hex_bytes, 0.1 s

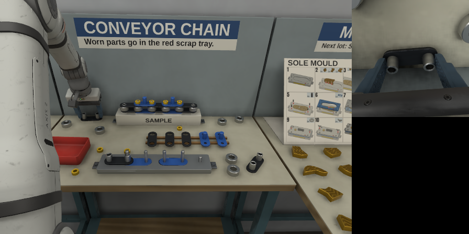R -334 433 761, -3 95 31, -99 0 -10, 71. Camera 457, 1 50 87, 100 -2 0

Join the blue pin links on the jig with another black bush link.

82E7A973D80580080E648
